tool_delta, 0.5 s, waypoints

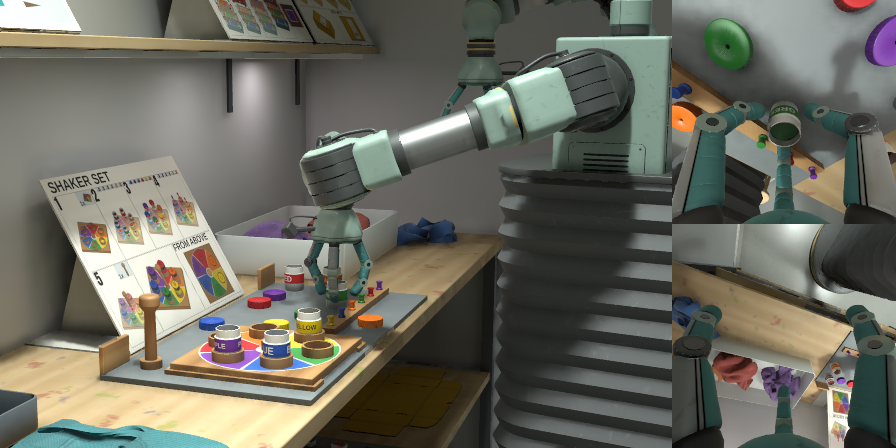R 303 141 2093, 0 100 0, -50 0 -87, 142, tips 0 -82 147, 71 41 147, -71 41 147. L 2 407 1728, 0 100 0, -80 0 60, 51, tips 0 34 146, 29 -17 146, -29 -17 146. Base. Camera 447, 0 16 99, 100 0 0

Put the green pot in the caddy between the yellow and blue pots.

R500500500500500500500 L501500500500500500483t500489500i490506500m510506500 B500500500
